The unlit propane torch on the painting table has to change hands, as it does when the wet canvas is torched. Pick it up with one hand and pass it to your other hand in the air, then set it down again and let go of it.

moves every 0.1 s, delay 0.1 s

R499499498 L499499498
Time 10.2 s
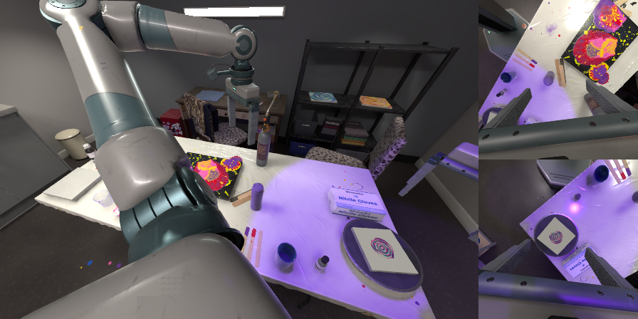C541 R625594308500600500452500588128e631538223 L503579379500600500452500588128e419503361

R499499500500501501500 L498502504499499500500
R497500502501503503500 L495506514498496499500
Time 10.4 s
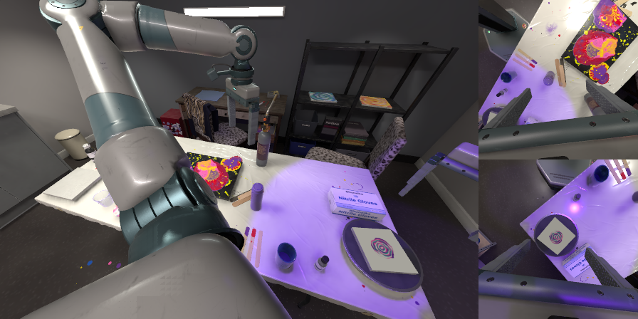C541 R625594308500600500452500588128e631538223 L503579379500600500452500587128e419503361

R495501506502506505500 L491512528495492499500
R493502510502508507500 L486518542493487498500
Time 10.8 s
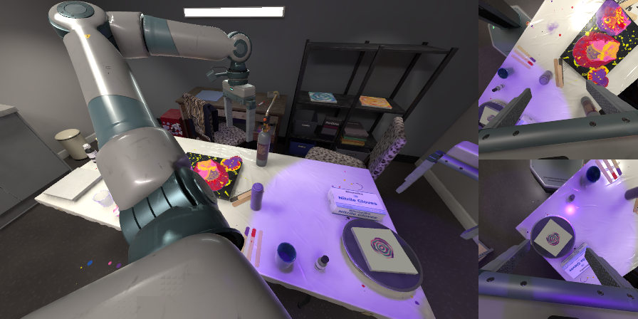C541 R624595310494600502458496591128e630540224 L500584388502600494443506582128e419507363

R489503515504513511500 L480525552488479497500
R489504515504513512500 L481524549488478497500
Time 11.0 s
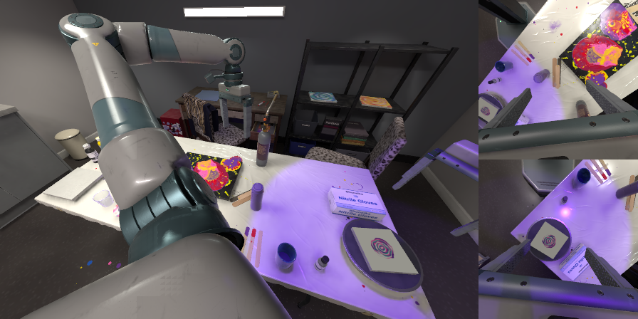C541 R622596313488599504464492593128e630541225 L497588397505599487435513575128e418512365

R488503515504513512500 L483523544488478497500
R488504515504513512500 L485523541488478497500
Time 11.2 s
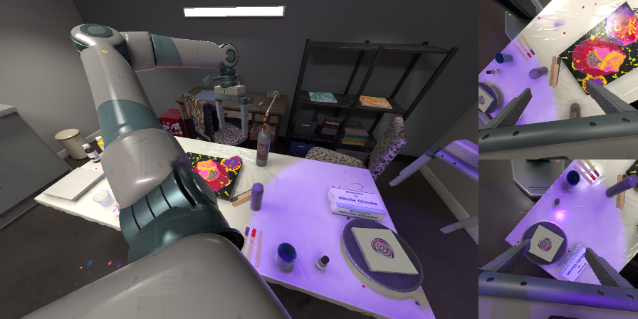C541 R620596315482598507472488595128e630543226 L494592405509598480427520565128e419516367

R488503515504513512500 L487524538488478497500
R488504515504513512500 L489525535488478497500
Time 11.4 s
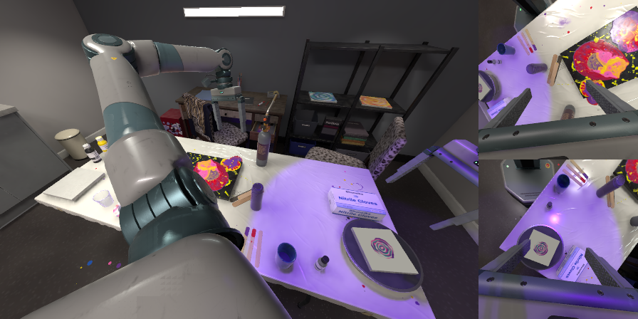C541 R618597318476597511480484597128e630546227 L491596412513596475420525554128e420520370

R487503515504513512500 L492526532488479498500
R487503515503513512500 L496527529488479497500
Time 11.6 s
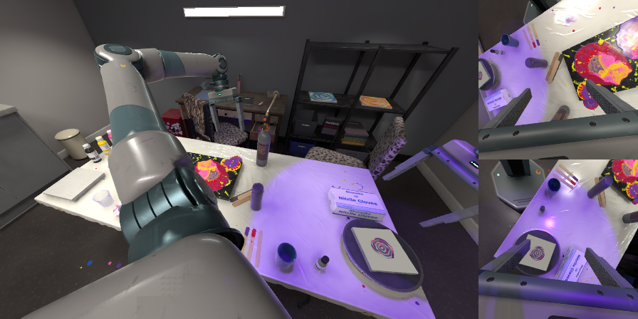C541 R617598321471594515488481598128e630548227 L490600418519593469414531541128e422526373

R487504514503514512500 L499528527488479497500
R487503514503514512500 L502528524488478497500
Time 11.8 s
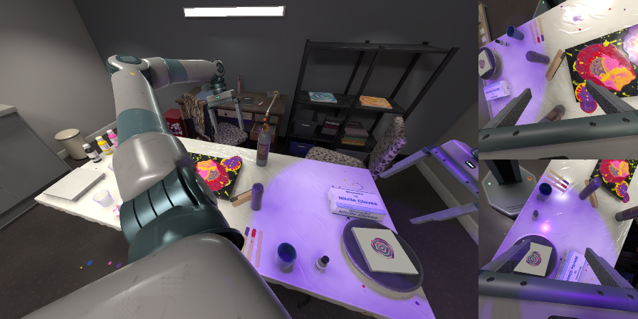C541 R615598324466592518497479598128e630551227 L489605423524591465411534529128e424532376

R487503514504513512500 L504529522488478497500
R487503514504513512500 L507528519488478497500
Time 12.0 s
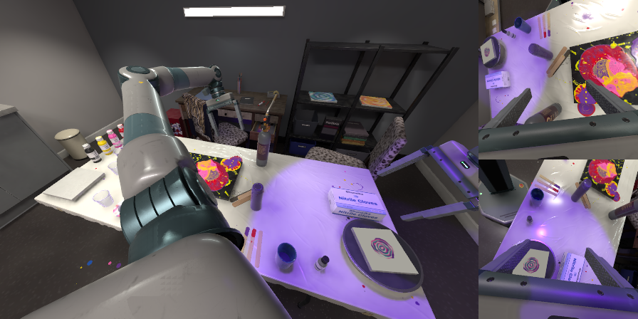C541 R612599326461589523506478597128e630553227 L490610428530588462409538515128e426539379

R487503513504513512500 L509528517488479497500
R486503513504513512500 L510528515488479497500
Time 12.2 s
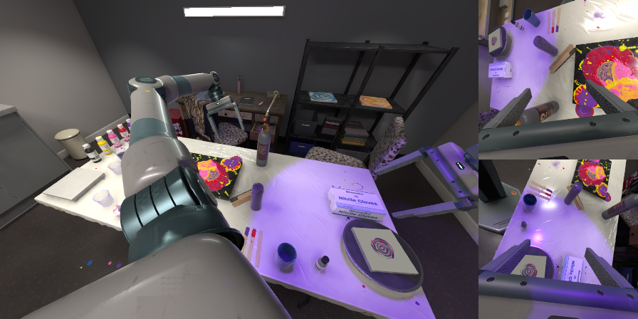C541 R610600329457586528515476596128e631556226 L491614431536584460408540500128e428546381

R486503513504513512500 L512528514488479497500
R486504513504513512500 L513527512487478497500
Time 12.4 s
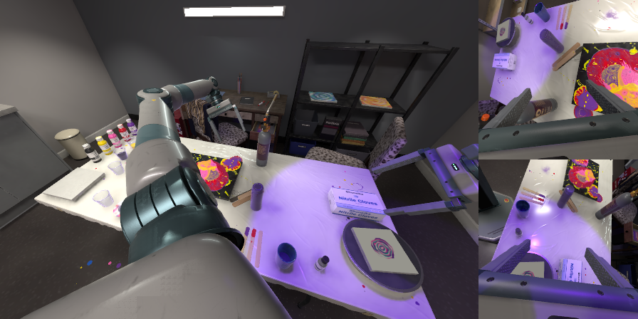C541 R608601331454582533523476594128e631559225 L493619434543581459410541487128e431555382

R487503512504513512500 L514526511487478497500
R486503512504513512500 L515525511487478497500
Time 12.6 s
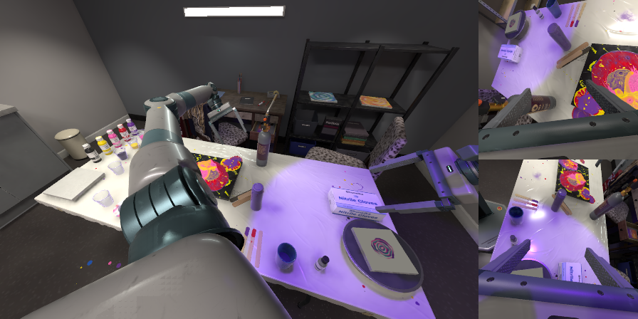C541 R606601333451579538532476592128e631563224 L495624437549577459413541473128e434562383

R486503512504513512500 L515524510488479497500
R486503512504514512500 L516523510488479497500
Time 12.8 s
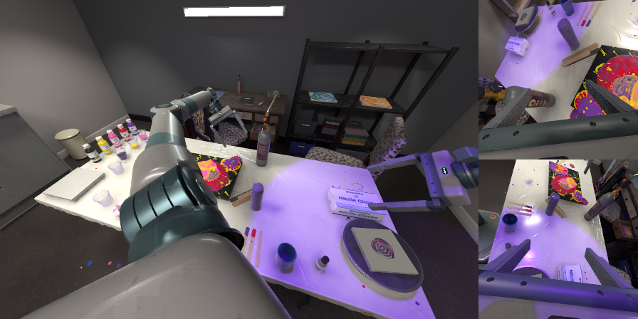C541 R604602336449574543540476588128e631566223 L497628439556573459418540459128e436568384

R487502512504514512500 L515523509488479497500
R487502512504513512500 L515523510488478497500
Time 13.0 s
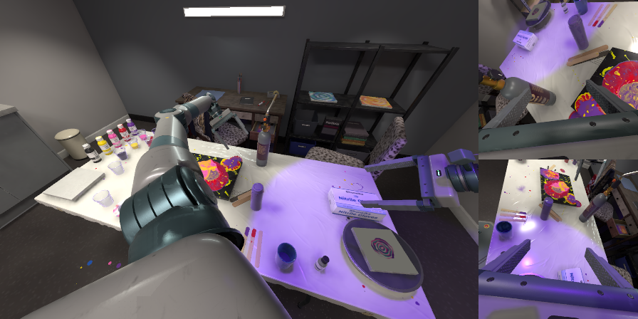C541 R602603338448570549549478584128e632569221 L500632441561569461424538447128e439572384

R487502512504513512500 L515522509487478497500
R487503512504513512500 L516522509487478497500
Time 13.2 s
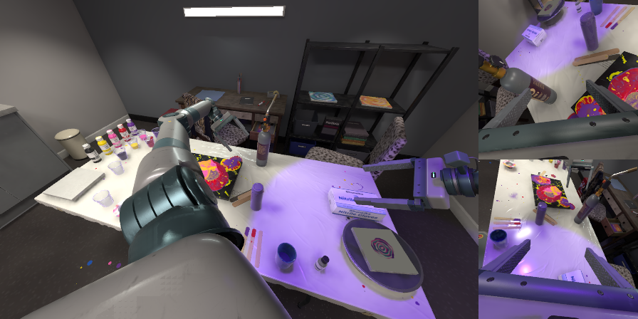C541 R600603340447565554556480580128e632573220 L502636443567565465432535435128e440576384

R488503512504513512500 L516520509487478496500
R488502512504513512500 L516520508488478496500
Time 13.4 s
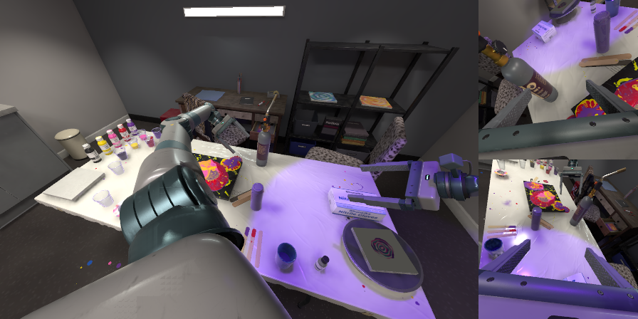C541 R598604342447561559564482575128e632576218 L505640445573561468441530425128e442580384

R488502512504513512500 L515520508488478497500
R488502512504513512500 L515520508488478497500
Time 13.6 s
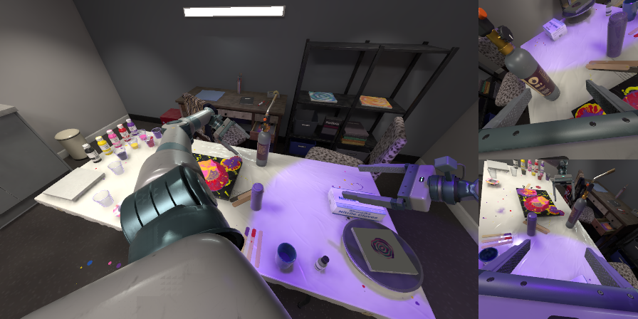C541 R596604345448556564570485570128e631580217 L508643446577557473452526416128e442583383

R488502512504513512500 L515519509487478497500
R489502512504513512500 L514519509487478496500
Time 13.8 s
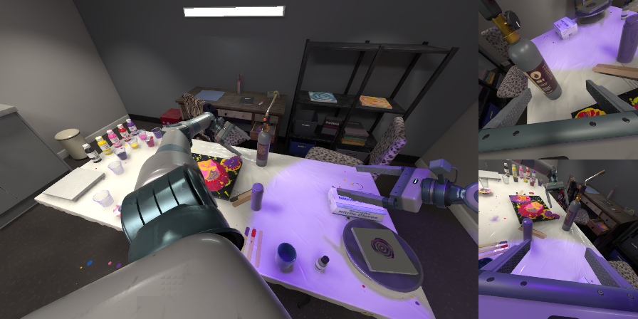C541 R594605347449551569576489564128e631583216 L511647448581554479463520409128e441586382

R490501511503512511500 L514518508488479496500e496523490
R491501509503511510500 L513518508488479497500e494523489
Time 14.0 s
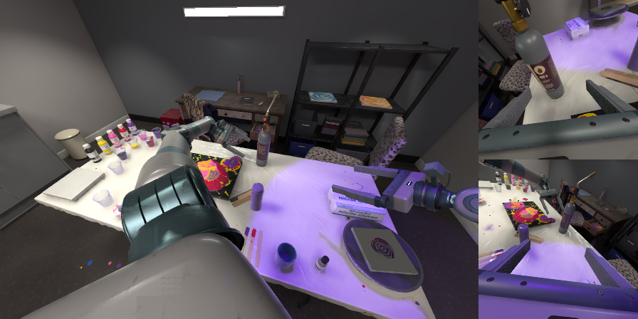C541 R592606349451546574581493558128e630586215 L513650450585551485475514404128e440589380

R493500507503509508500e498507499 L512515507489481497500e495522489
R494501505502507506500e498505500 L510513506491483498500e496520491
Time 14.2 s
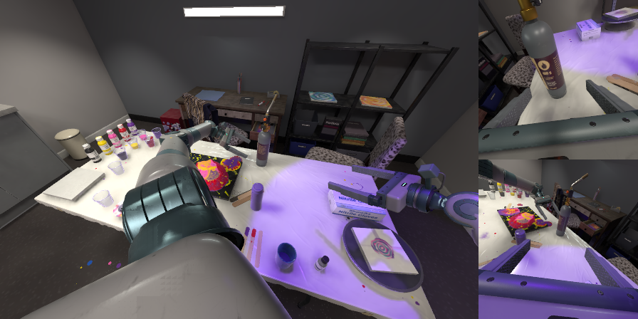C541 R591606351453543578585497553128e630588214 L515653451587549492486507401128e438592378

R496499503502505504500 L507508503494488498500e498516493
L503505501
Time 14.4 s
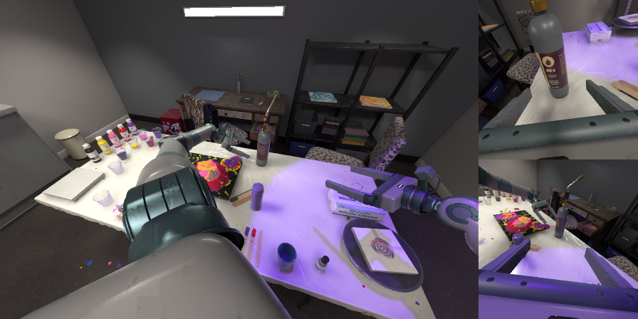C541 R590606352455540580587499550128e630589214 L517656453588548497496502400128e437595377

hold
hold
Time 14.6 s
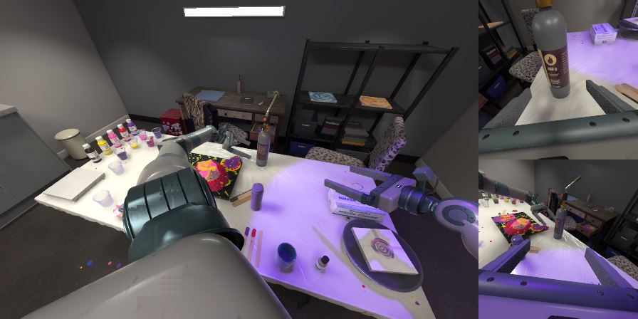C541 R590606353456539581588500548128e630589214 L518657453588547500499500400128e436597375

hold
L500498498500500500500
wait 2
R500498497
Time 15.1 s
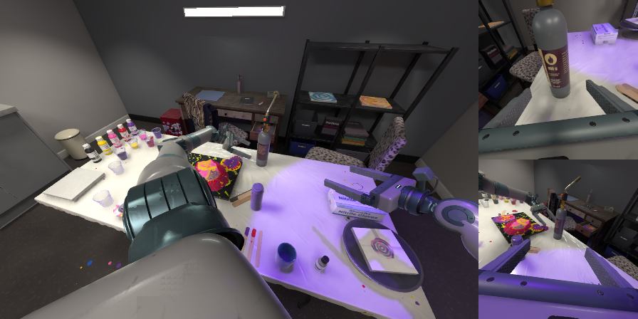C541 R590606353456539581588500548128e630590213 L518657453588547500500500400128e436598375

hold
hold
R499499498
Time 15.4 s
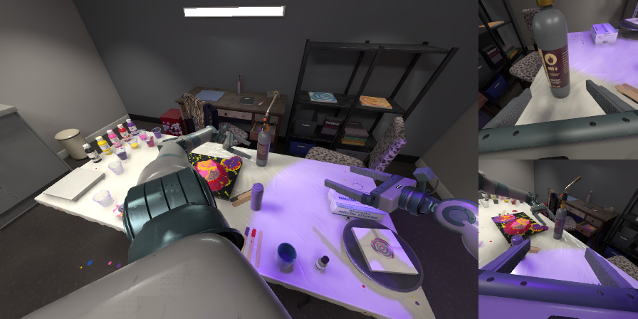C541 R590606352456539581588500548128e630589213 L518657453588547500500500400128e437598375

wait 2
L507501498
L517505497
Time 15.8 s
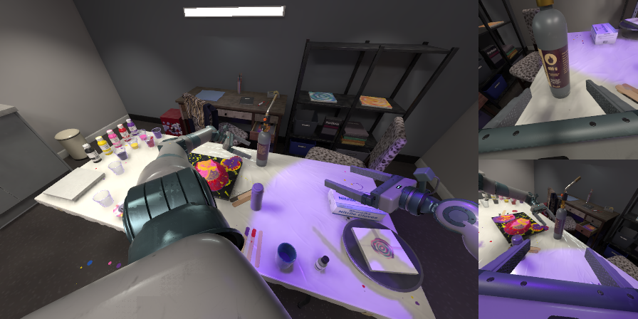C541 R590606352456539581588500548128e630589213 L518657453588547500500500400128e437598375

L531511497
L541515497
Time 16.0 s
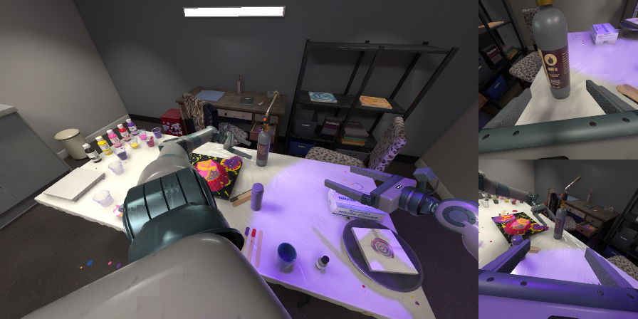C541 R590606352456539581588500548128e630589213 L520658453588547500500500400128e438598375

L546517498
L545517498
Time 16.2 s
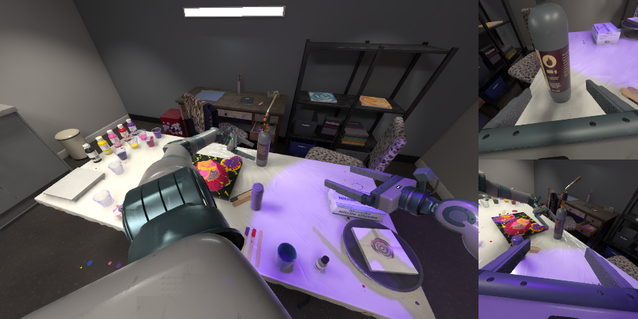C541 R590606352456539581588500548128e630589213 L526660453588547500499500400128e442601376

L540515497
L533512497
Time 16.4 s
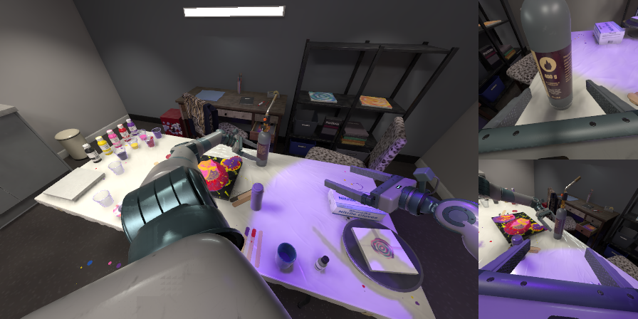C541 R590606352456539581588500548128e630589213 L533664453588547500499500400128e448604376

L525508498
L517505498500500500460
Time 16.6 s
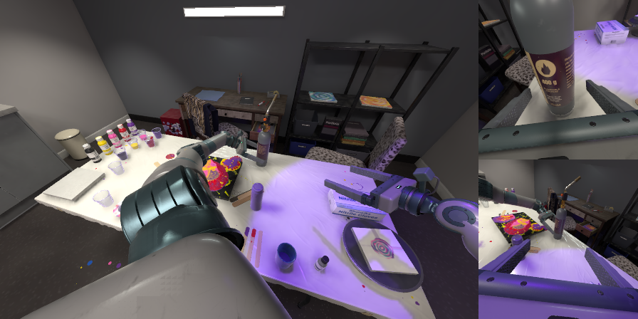C541 R590606352456539581588500548128e629589213 L539666453588547500499500400128e453606376

L510502499500500500460
L505501498500500500460
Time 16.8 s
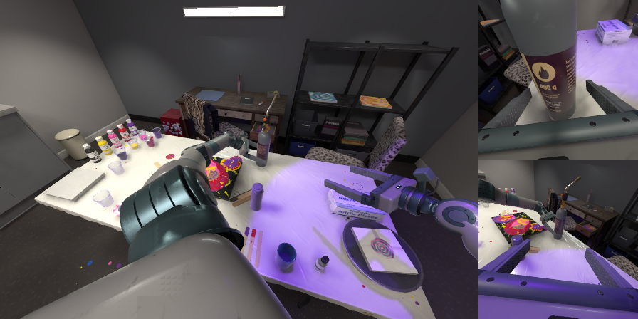C541 R590606352456539581588500548128e630589213 L543667453588547500499500400120e457607377

L501500498500500500460
L500498498500500500460
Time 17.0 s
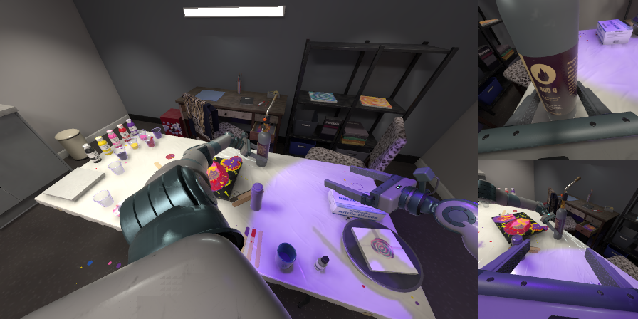C541 R590606352456539581588500548128e630589213 L544668453588547499499500400080e458608377

L500498498500500500490
L500498498500500500490
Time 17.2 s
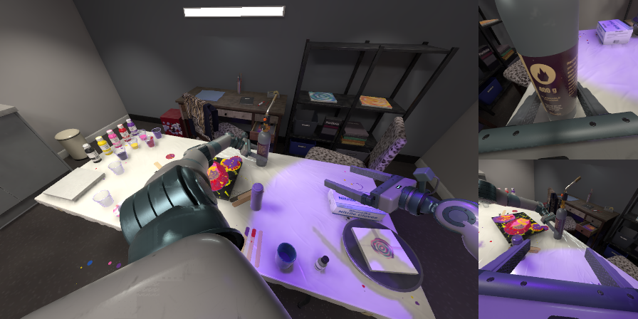C541 R590606352456539581588500548128e630589213 L544668453588547499499500400074e459608377

L500498498500500500490
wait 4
L500490497500501500500
L501481495500503500500
L504468488500506500500
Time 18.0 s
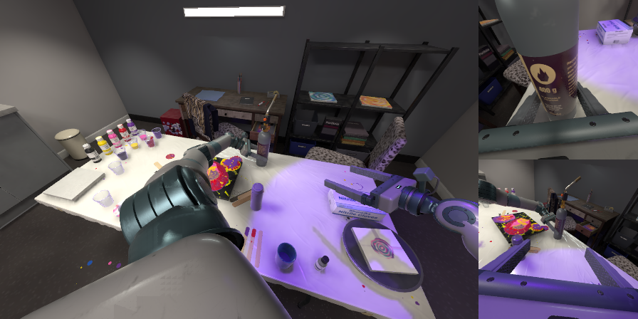C541 R590606352456539581588500548128e630589213 L544668453588547499499500400074e458608377

R499497497500500500500 L507454481501508499500
R499497497 L512448468501511499500
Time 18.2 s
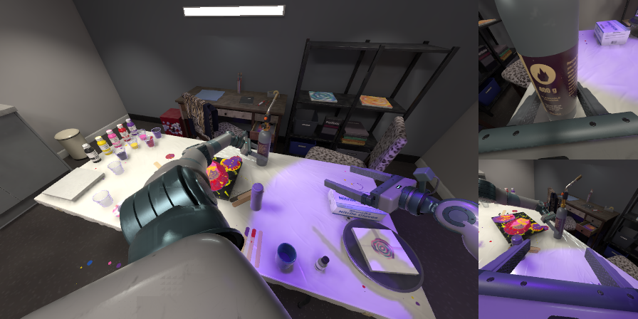C541 R590606352456539581588500548128e629589212 L544665451588547497497499400074e456606377

R499498497 L516449457501513499500e477479505
L522455448500514499500e481481504
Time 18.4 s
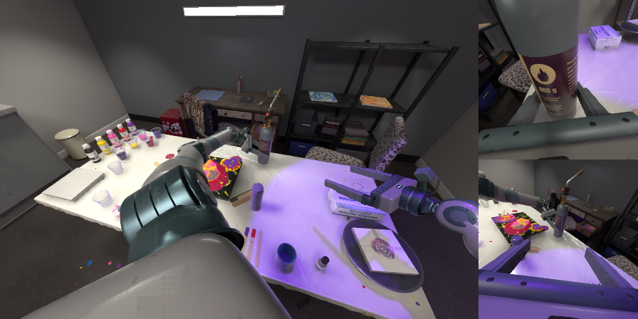C541 R590606352456539581588500548128e630589212 L546658448588548492491500400074e452603377

L525463442500514499500e486486504
L527469438499514499500e491491502
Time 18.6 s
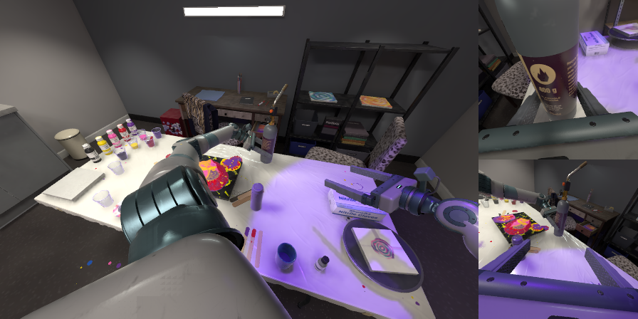C541 R590606352456539581588500548128e630589213 L550651440587548486484500401074e448599378

L527474436500514499500e495494502
L528477436500514499500e500498501
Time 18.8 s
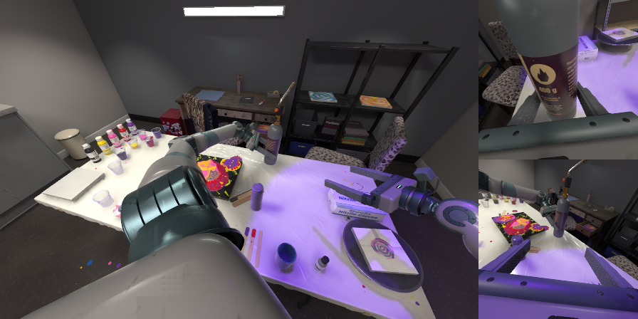C541 R590606352456539581588500548128e629589213 L554646431585548479476500403074e445597378

L528481435500514499500e505502501
L529484435499515499500e510504501
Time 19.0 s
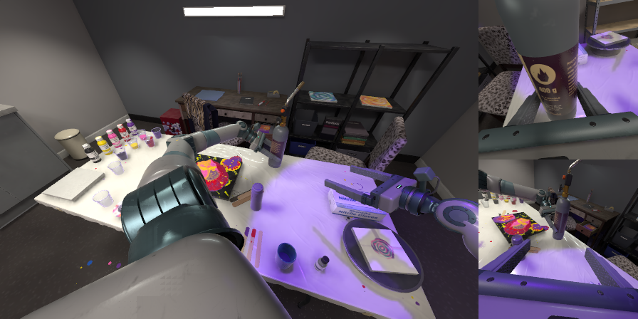C541 R590606352456539581588500548128e629589213 L559643420583548473469500405074e443596378

L529486435500515499500e515507502
L529488435500514499500e516509501
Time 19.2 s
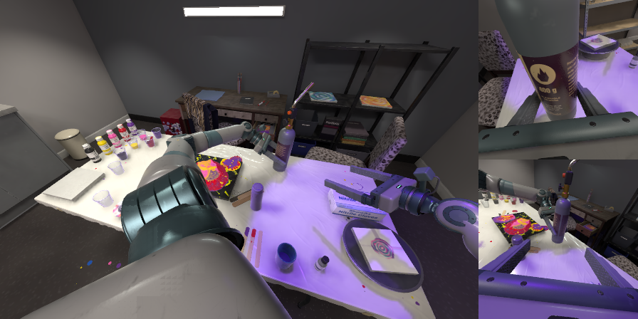C541 R590606352456539581588500548128e629589213 L564641410581548466461500408074e444596379

L529489434500514499500e520512501
L529490434499514499500e523514500
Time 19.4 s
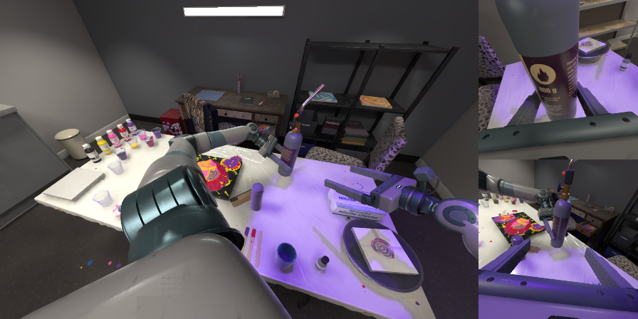C541 R590606352456539581588500548128e629589213 L569640400578548459453500412074e446597379

L529491436499514499500e527515500
L527493440499513499500e528516499
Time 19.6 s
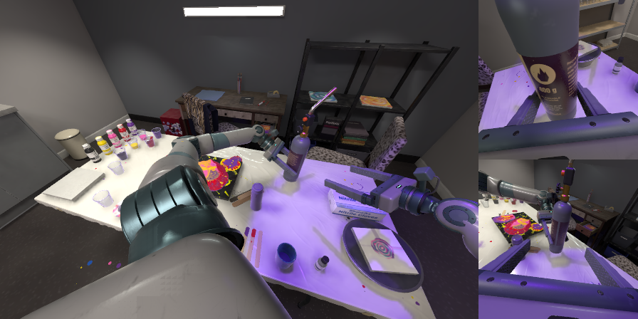C541 R590606352456539581588500548128e629589213 L573639389574548453447500415074e449598379

L524494446500511499500e527515499
L519494456500509499500e524513498
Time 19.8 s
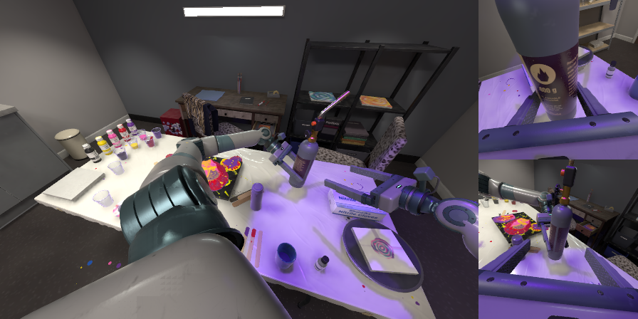C541 R589606352456539581588500548128e629589213 L578638379570548447440500420074e453600379

L514494467500507499500e519510498
L508495480e514507499
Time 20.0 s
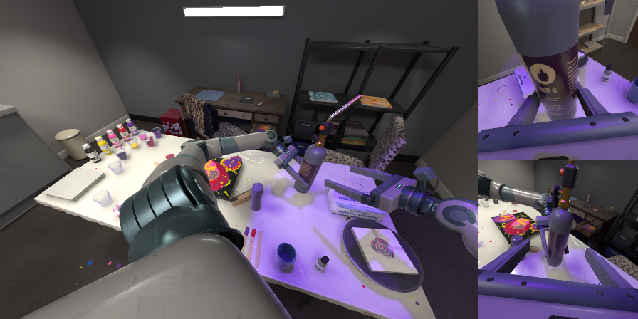C541 R589606352456539581588500548128e629589213 L581638371567548444436500423074e456603379

Le509504500
hold
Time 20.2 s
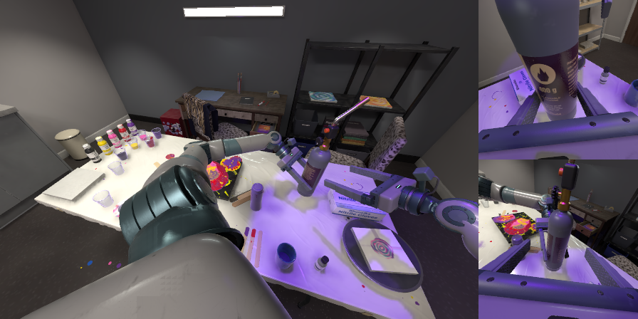C541 R589606352456539581588500548128e629589213 L583638367566548441433500425074e458604379

hold
hold
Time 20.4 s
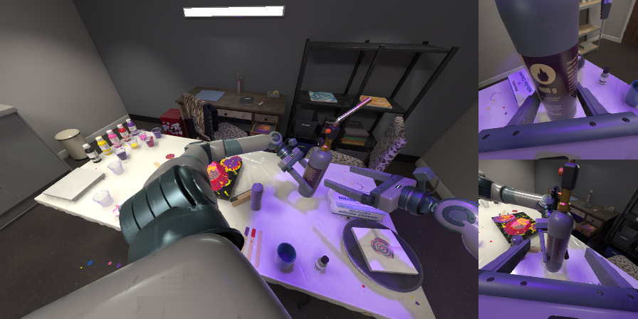C541 R589606352456539581588500548128e629589213 L584638367565547441433500426074e459604379

hold
L499496498
L499495497
hold
